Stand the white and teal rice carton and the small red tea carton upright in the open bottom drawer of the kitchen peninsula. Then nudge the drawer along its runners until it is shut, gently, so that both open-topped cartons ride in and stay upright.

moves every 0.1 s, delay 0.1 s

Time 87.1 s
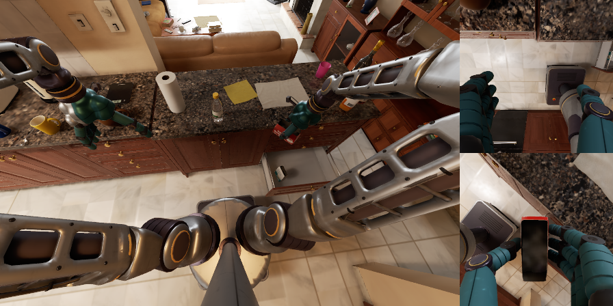C563 R592685377485597516567498574059t500452731i537539734m500539734r463539734e598528277 L384645345500600500599500511202t500620732i537383734m500383734r463383734e411526242

R538535487498508500500
R536538495498509499500
R536539500499509499500
R535540503500509498500
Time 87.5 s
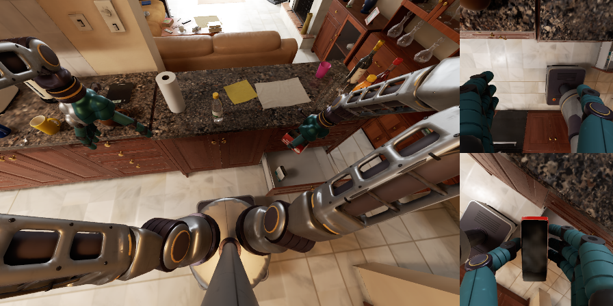C563 R608700370485598516576501565059t500452731i537539734m500539734r463539734e603532284 L384645345500600500599500511202t500620732i537383734m500383734r463383734e411526242

R535540503500509498500
R535540503501509498500
R535540503501508498500
R534539504501509498500
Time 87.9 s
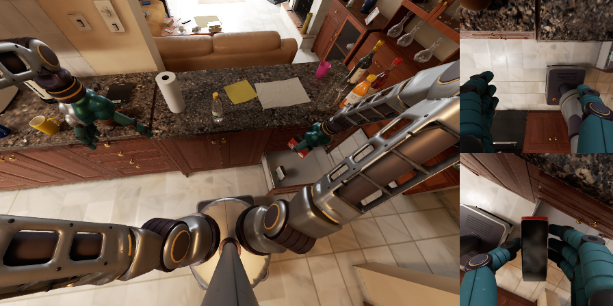C563 R623719372487598517584502554059t500452731i537539734m500539734r463539734e611542299 L384645345500600500599500511202t500620732i537383734m500383734r463383734e411526241

R534539504501509498500
R534539504502509498500
R534539504502509498500
R535539504501509498500
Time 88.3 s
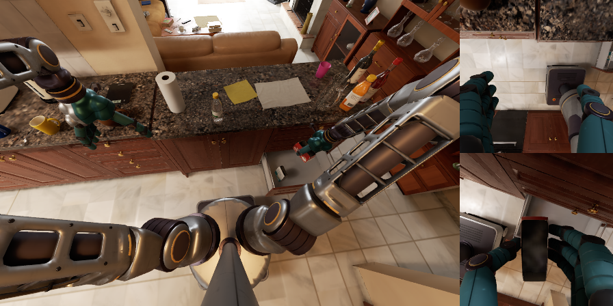C563 R639738374490598518590501543059t500452731i537539734m500539734r463539734e621556309 L384645344500600500599500511202t500620732i537383734m500383734r463383734e411526241

R534539504501509499500
R533540505502509499500
R534540505502509498500
R534539505502509498500
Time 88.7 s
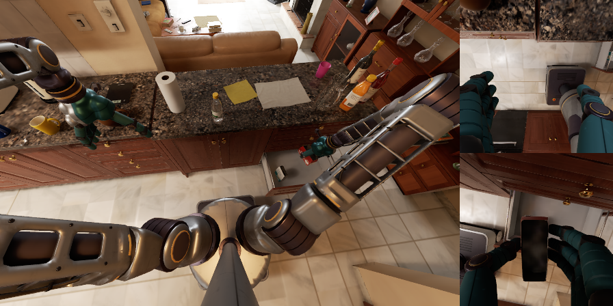C563 R654756376492598518595502531059t500452731i537539734m500539734r463539734e632573316 L384645344500600500599500511202t500620732i537383734m500383734r463383734e411526241

R532539505502508498500
R531541504502508498500
R528542504502508498500
R523541504502506497500
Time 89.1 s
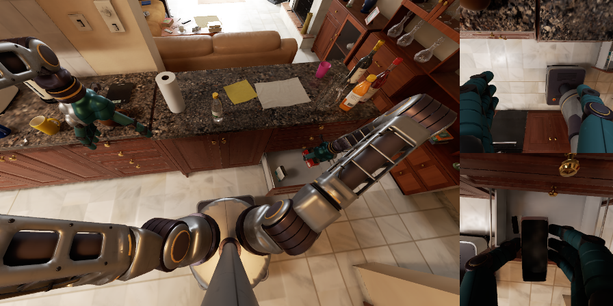C563 R669775377494598519598502519059t500452731i537539734m500539734r463539734e641591320 L384645344500600500599500511202t500620732i537383734m500383734r463383734e410526241

R516537503501505497500
R508527502
R502517501
R499506501
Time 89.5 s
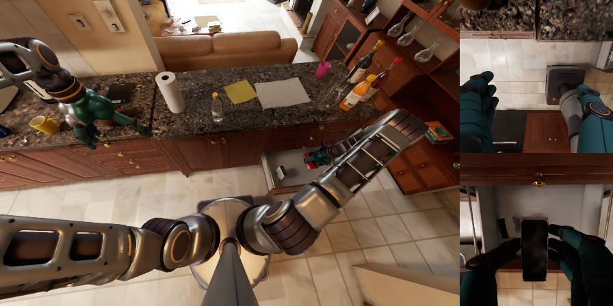C563 R676792378496598519599502512059t500452731i537539734m500539734r463539734e645608323 L384645344500600500599500511202t500620732i537383734m500383734r463383734e410526241

R499500501
hold
R499497500
hold
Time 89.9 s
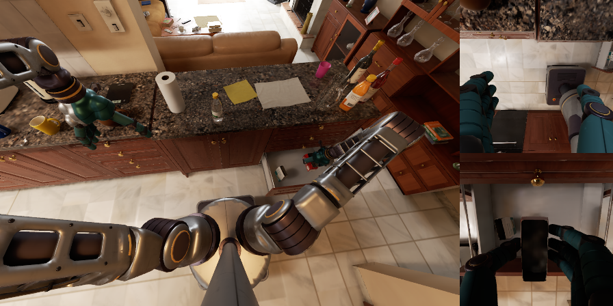C563 R677795379498598520599500512059t500452731i537539734m500539734r463539734e646610323 L384645344500600500599500511202t500620732i537383734m500383734r463383734e410526241

R499497500
R498497500
R498496501
hold
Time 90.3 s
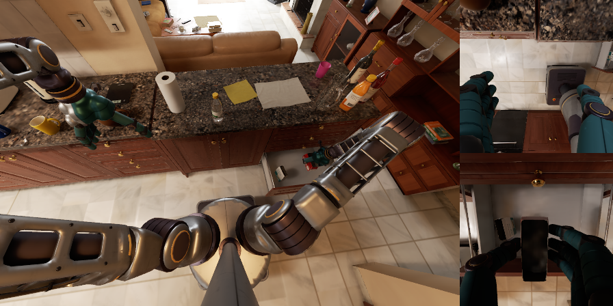C563 R676795379498598520599500512059t500452731i537539734m500539734r463539734e646610323 L384645344500600500599500511202t500620732i537383734m500383734r463383734e410526241

hold
hold
R499504499
R499513499
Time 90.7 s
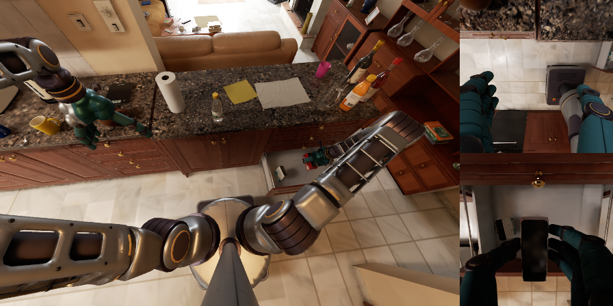C563 R676794379498598520599500512059t500452731i537539734m500539734r463539734e646610323 L384645344500600500599500511202t500620732i537383734m500383734r463383734e410526241

R500524499501500500500
R501532499
R500541498
R499546498
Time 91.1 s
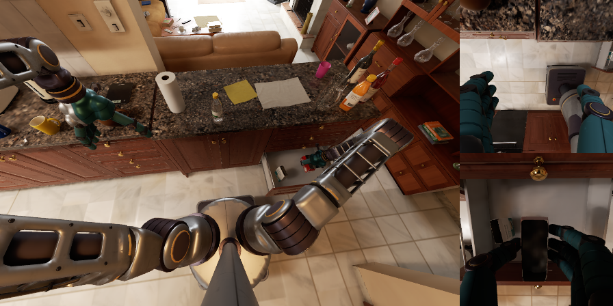C563 R676807379497598520599501512059t500452731i537539734m500539734r463539734e648620324 L384645344500600500599500511202t500620732i537383734m500383734r463383734e410526241

R499548498
R500548498
R500548498502500499500
R500548499
